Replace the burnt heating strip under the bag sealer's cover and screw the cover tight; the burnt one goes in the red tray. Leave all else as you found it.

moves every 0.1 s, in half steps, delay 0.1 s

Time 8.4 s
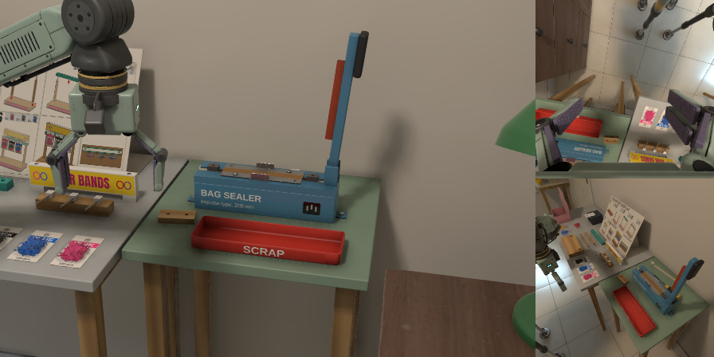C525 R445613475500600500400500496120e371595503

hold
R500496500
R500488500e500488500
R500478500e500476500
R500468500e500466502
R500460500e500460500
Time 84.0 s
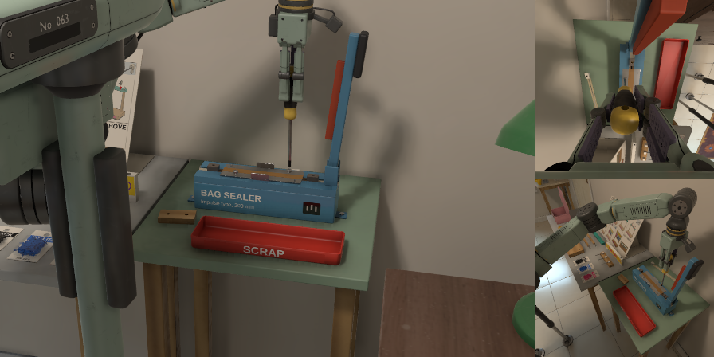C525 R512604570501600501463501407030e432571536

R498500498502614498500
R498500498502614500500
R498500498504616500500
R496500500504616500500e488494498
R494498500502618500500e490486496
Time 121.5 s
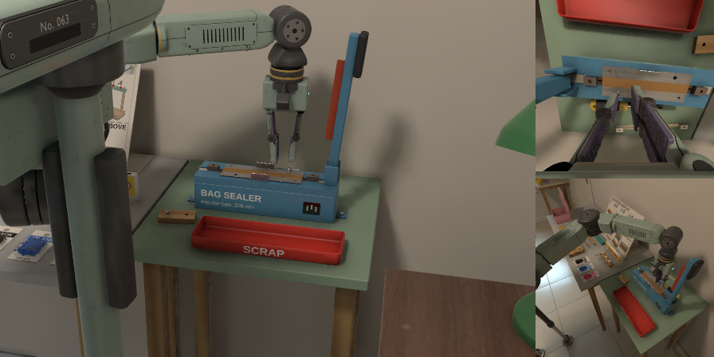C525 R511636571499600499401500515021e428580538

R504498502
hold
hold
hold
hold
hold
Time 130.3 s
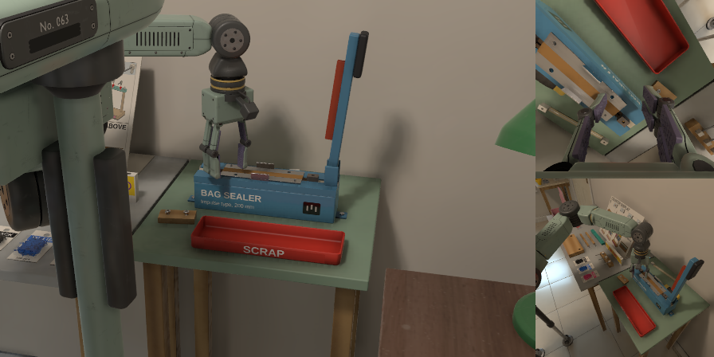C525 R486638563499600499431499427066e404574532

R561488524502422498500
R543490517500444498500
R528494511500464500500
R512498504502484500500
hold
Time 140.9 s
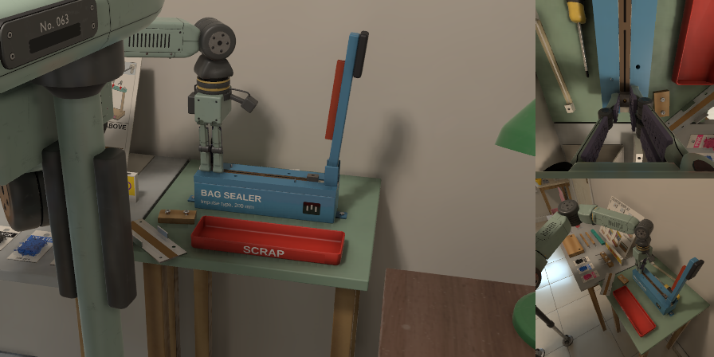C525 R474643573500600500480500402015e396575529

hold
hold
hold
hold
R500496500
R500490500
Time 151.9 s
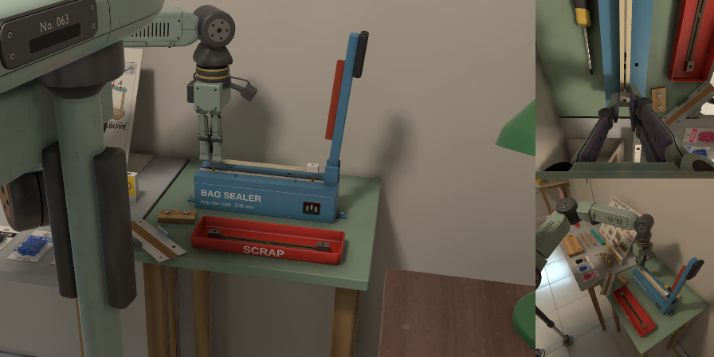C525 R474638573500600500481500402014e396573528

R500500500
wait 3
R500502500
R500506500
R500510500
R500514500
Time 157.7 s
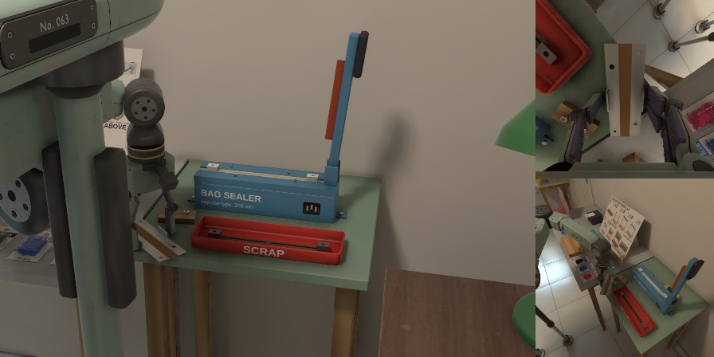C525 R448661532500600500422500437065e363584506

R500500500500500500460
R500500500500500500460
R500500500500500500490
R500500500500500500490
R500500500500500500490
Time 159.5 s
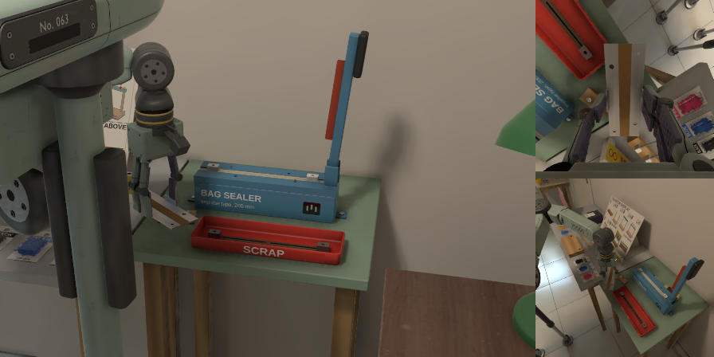C525 R455644537500600499429500430055e371574512

R580478557500468500500
R584478557502466500500
R582480557502468500500
R584478559502468498500
R584480559502468498500
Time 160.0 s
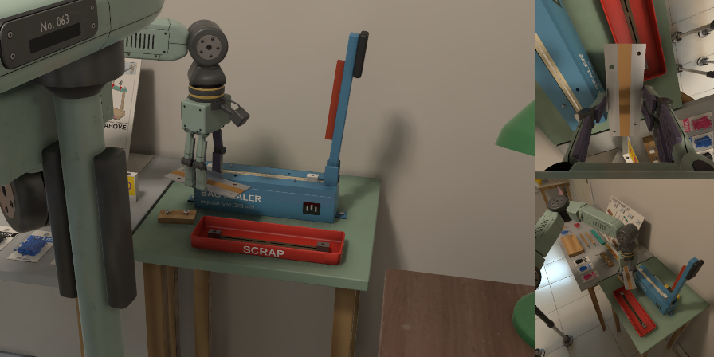C525 R477638553500600499453499412055e394571527

R578484555502468500500
R574486552502470500500
R561498542502476498500
R543508531502484498500
R523514519502490500500
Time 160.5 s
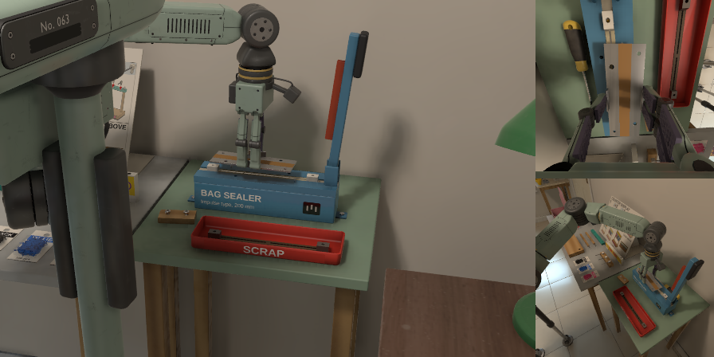C525 R497635566500600499477499403055e414571534

R510514508
R502510502
hold
hold
hold
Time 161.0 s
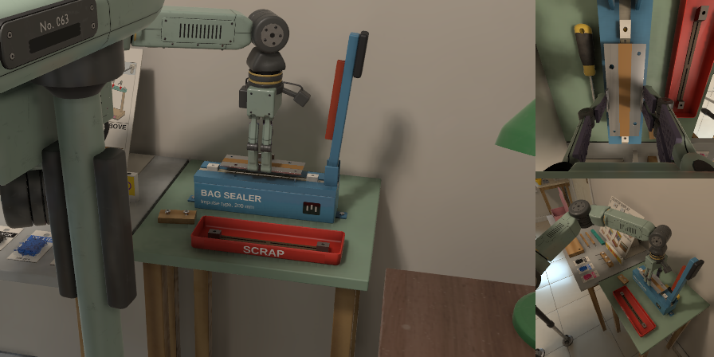C525 R499638568500600500480500402055e415572534

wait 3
R500502500
R500506500
R500510500
R500512498
R500516498
R500516500
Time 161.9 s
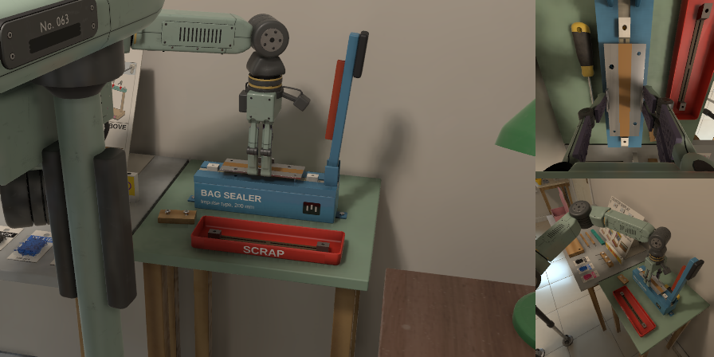C525 R499641568500600500480500402055e415573535

R500514502
R500510500
R500504500
hold
hold
R500500500500500500515
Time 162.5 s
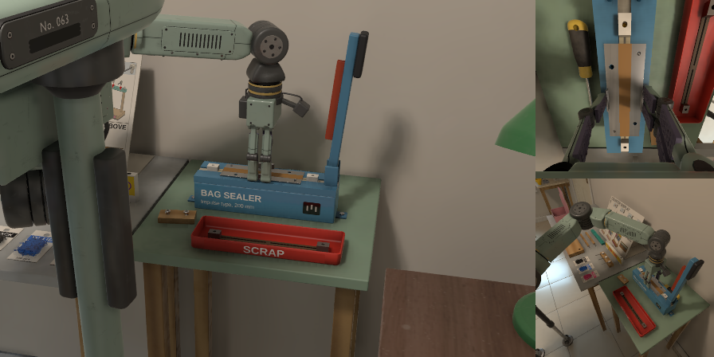C525 R499643568500600500480500402055e415574535

hold
hold
hold
hold
hold
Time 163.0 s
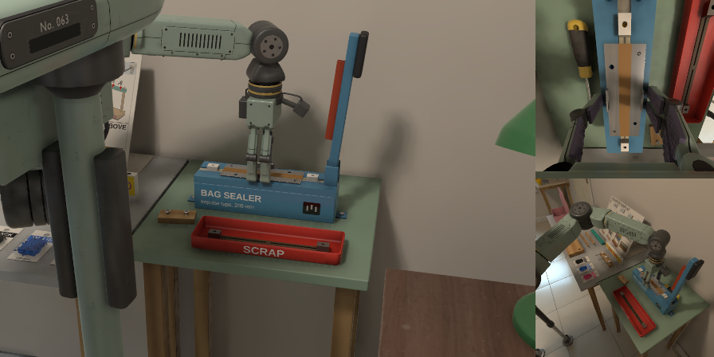C525 R499643568500600500480500402070e415574535

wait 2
R500492500
R498482500500498500500
R490472496
R478468491500496500460
R457476483500492500460
R437488474500488500460
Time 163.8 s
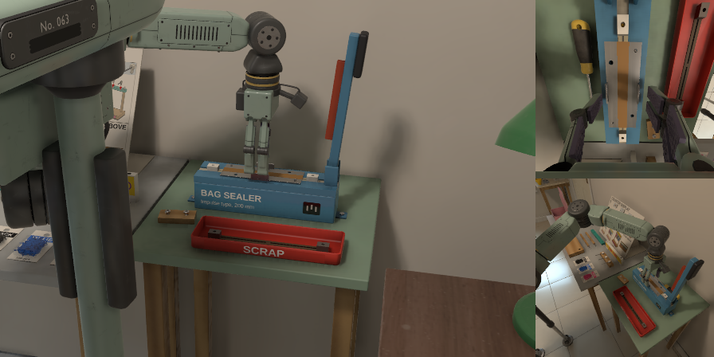C525 R496637566500600500483500401066e410570533

R419502469500484500460
R409512465498482500500
R403518463498480500500
R407520463498482500500e411516459
R421528469498484500500e423538468
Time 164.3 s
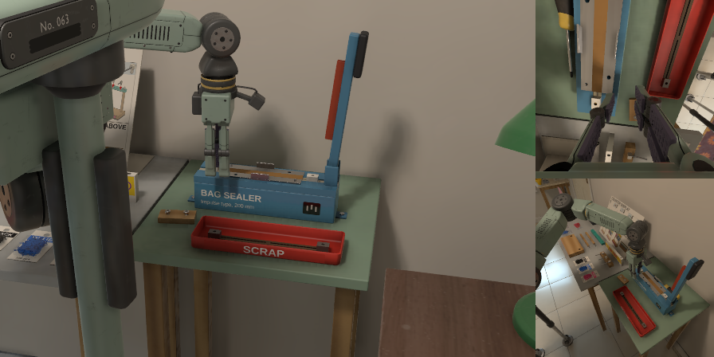C525 R473639557500600501499501400023e386569522

R441538478498488500500e445538476
R464546485500492502500
R484546491
R494538498
R498524500
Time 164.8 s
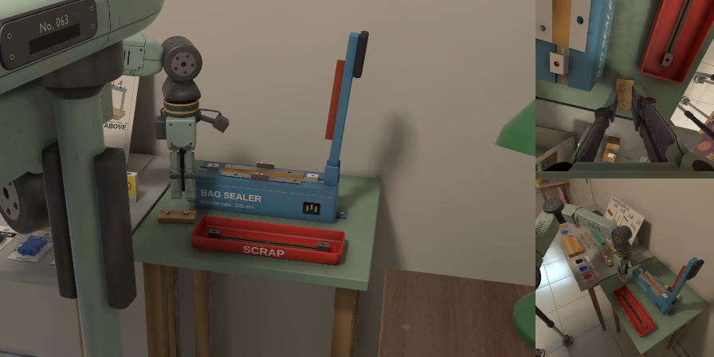C525 R461650552500600500507500400022e378577519

R500512500
hold
hold
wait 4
R500508500
R500516500
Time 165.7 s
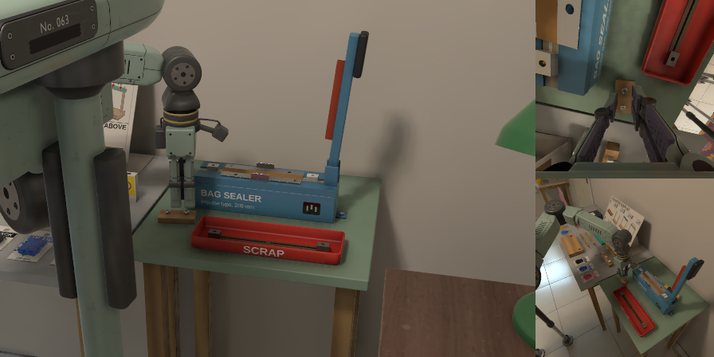C525 R461652552500600500507500400022e378578519

R500522500
R498524500
R498520500
R500512500
R500506500
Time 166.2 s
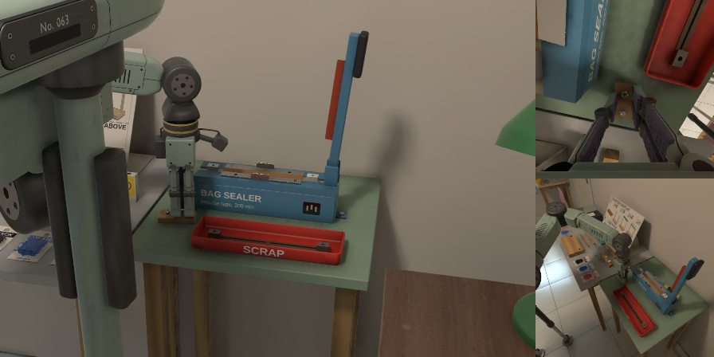C525 R461658552500600500507500400022e378580520

R500502500
hold
R500500500500500500478
hold
hold
hold
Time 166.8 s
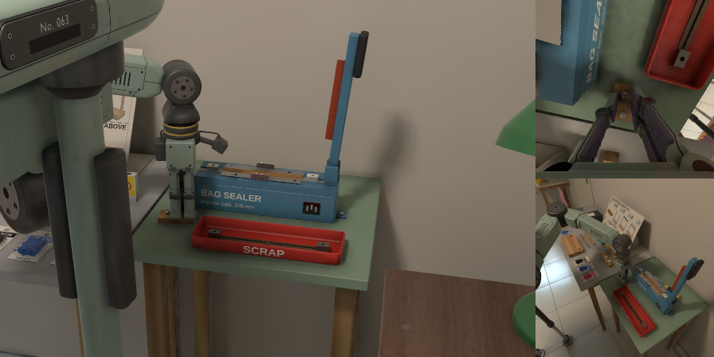C525 R461658552500600500506500400015e378580520

hold
hold
hold
hold
hold
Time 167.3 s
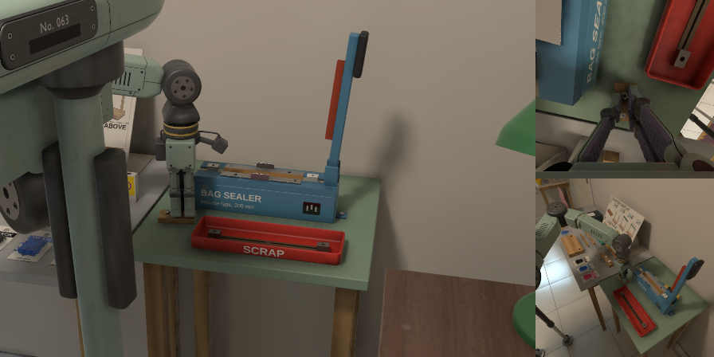C525 R461658552500600500507500400010e378580520

hold
R500496500
R500490500
R500476500
R504464500500496500500
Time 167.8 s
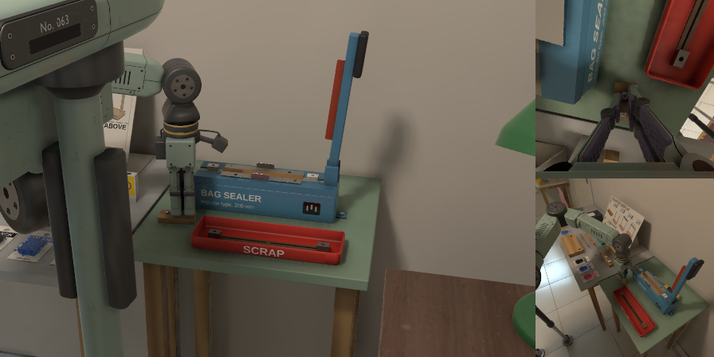C525 R461657552500600500506500400009e378579520

R516454505500488500500
R532450511498476500500
R555454518500460500500
R575462522500446500500
R591466527500434500500
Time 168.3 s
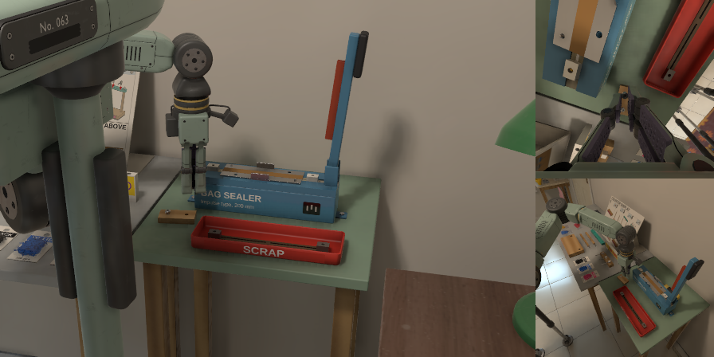C525 R470644555500600500530500405009e389572524

R597468529500430500500
R599470529502428498500e593484531
R601470531502426498500e591508533
R595474529502428500500e591512527
R589480527502432500500
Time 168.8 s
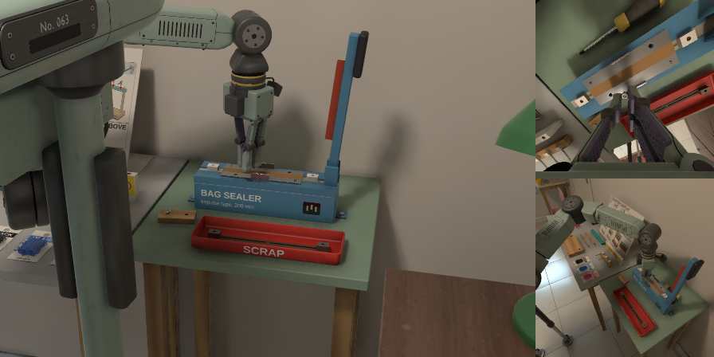C525 R497636564500600499583500444009e415570534

R573490522502446500500
R554502516502460498500
R530512511502476498500
R512514506502490500500
R502510502
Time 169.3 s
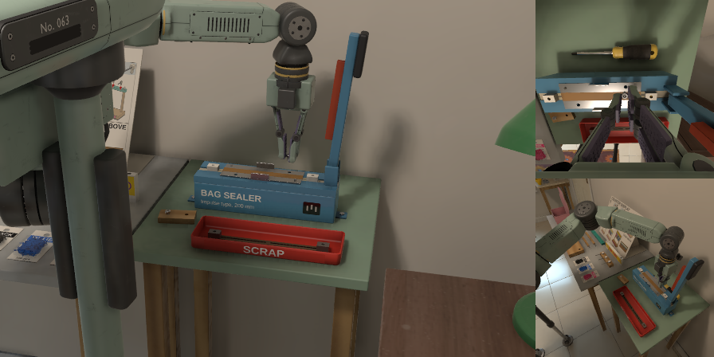C525 R512635568500600500598500480009e428570535

hold
hold
hold
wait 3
R500504500
R500508500
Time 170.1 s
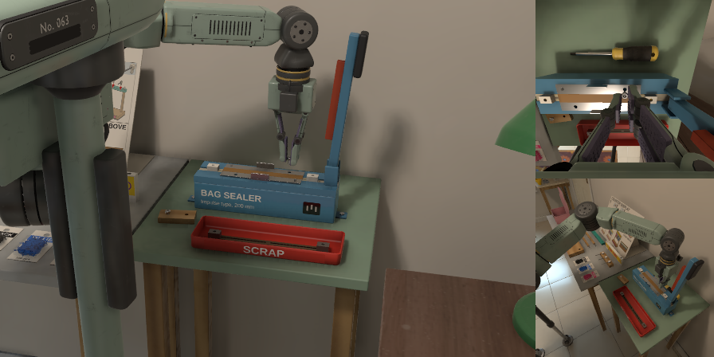C525 R512636569500600501598500480009e428571535

R500514500
R500516500
R500518500
R500518500
R500514500
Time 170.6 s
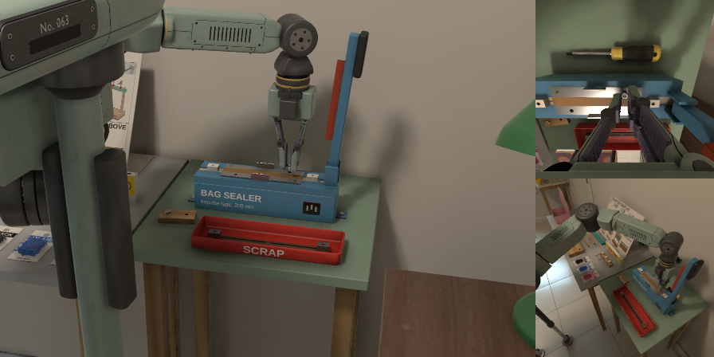C525 R512641569500600500598500480009e428573536

R500510500
hold
hold
hold
R500500500500498498511
hold
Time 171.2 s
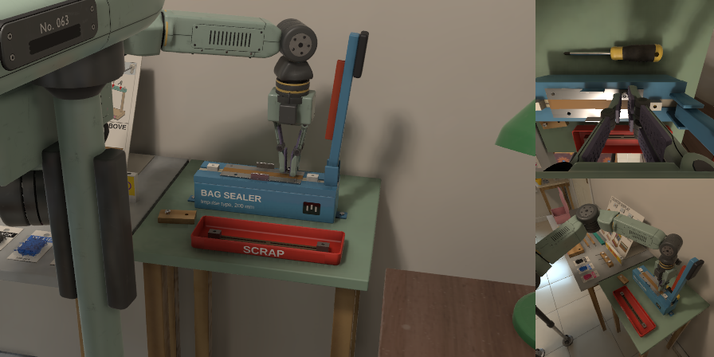C525 R512642569500600501598500480009e427573536

R500500500498500500500
hold
hold
hold
R500500500
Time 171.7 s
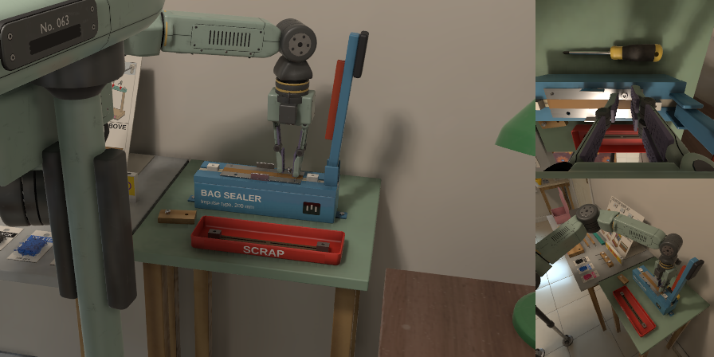C525 R512642568500600500598500481021e428573536

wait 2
R500492500
R498482500
R490472498
R478470493
R460476489
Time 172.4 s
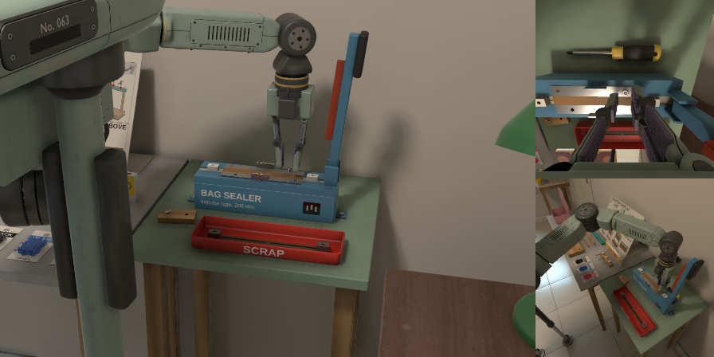C525 R510638568500600500598500481021e425571535

R440484484
R421496477
R407508473e404508483
R403514473e401530483
R403514473e403522473
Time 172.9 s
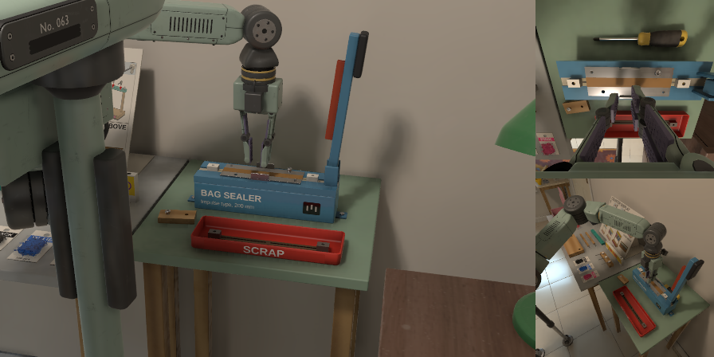C525 R491636562501600500598499481021e403571531

R401512473e407508463
R401512473
R405516473
R409520475
R425526480
